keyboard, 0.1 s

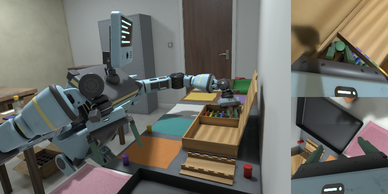R -101 294 525, 30 94 -15, -93 25 -27, 110. L 461 449 1068, 2 82 -57, -100 1 -4, 27. Base. Camera 495, -2 25 97, 100 9 0

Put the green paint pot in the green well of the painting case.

L> x5
